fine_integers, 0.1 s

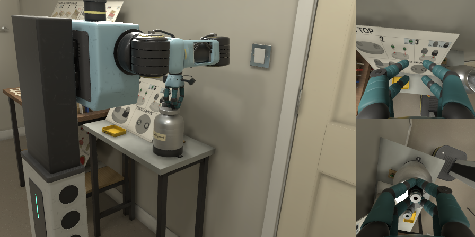R 445 76 224, -1 0 -100, -95 -32 1, 0, tips 19 -5 130, 19 7 130, -19 5 130, -19 -6 130. L 455 345 316, 53 5 -85, 9 -100 0, 26, tips 19 21 131, 19 -21 131, -19 -21 131, -19 21 131. Base. Camera -413 -844 588, 66 68 -32, 73 -68 4
44549,7586,22408,25500,-18278,-62,0,1904,-535,13018,1857,676,13013,-1857,520,13011,-1857,-647,13030,45547,34507,31624,-29931,-1308,-8604,2572,1856,2094,13125,1857,-2098,13112,-1857,-2097,13112,-1857,2097,13113,0,0,0

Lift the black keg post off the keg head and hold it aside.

44532,7543,22491,28895,-12170,-54,0,1809,399,12558,1857,-902,12181,-1857,-945,12207,-1857,943,12206,45553,34478,31625,-29933,-1307,-8596,2596,1856,2046,13131,1857,-2093,13143,-1857,-2093,13143,-1857,2093,13144,-6,-6,0
